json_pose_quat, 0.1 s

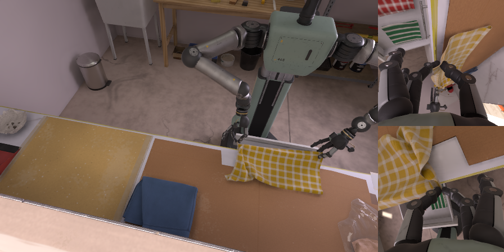R 465 -188 916, 47 8 -88, -16 -97 -17, 0, tips 0 -8 146, 23 78 145, 0 9 148, -23 78 146. L 463 240 918, 40 -49 -77, 89 2 45, 0, tips 0 7 145, 23 -77 145, 0 -9 148, -23 -77 146. Base. Camera 1230 -285 1979, -59 -14 -79, -23 97 1
{"right": {"position": [0.465, -0.188, 0.916], "rotation": [0.065, -0.964, 0.099, -0.239], "gripper": 0.000, "thumb": [0.000, -0.008, 0.146], "index": [0.023, 0.078, 0.145], "middle": [0.000, 0.009, 0.148], "ring": [-0.023, 0.078, 0.146]}, "left": {"position": [0.463, 0.240, 0.918], "rotation": [0.337, 0.701, 0.629, -0.017], "gripper": 0.000, "thumb": [0.000, 0.007, 0.145], "index": [0.023, -0.077, 0.145], "middle": [0.000, -0.009, 0.148], "ring": [-0.023, -0.077, 0.146]}, "base": [0.000, 0.000, 0.000]}

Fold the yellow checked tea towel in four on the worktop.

{"right": {"position": [0.468, -0.188, 0.927], "rotation": [0.073, -0.965, 0.102, -0.230], "thumb": [0.000, 0.008, 0.139], "middle": [0.000, -0.012, 0.138]}, "left": {"position": [0.465, 0.239, 0.929], "rotation": [0.331, 0.702, 0.630, -0.018], "thumb": [0.000, -0.005, 0.140], "index": [0.023, -0.077, 0.146], "middle": [0.000, 0.013, 0.138]}}
